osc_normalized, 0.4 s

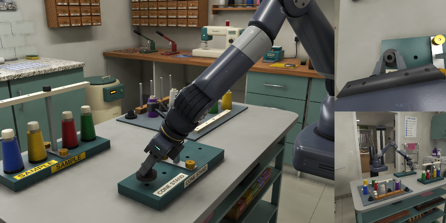R 443 489 888, 54 12 -83, 22 -98 1, 30. Base. Camera -34 1047 1274, 56 -77 -31, -81 -59 -1

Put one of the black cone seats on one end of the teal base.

[-0.005, -0.001, -0.038, 0.000, 0.000, 0.000, 0.99, 0.000, 0.000, 0.000]
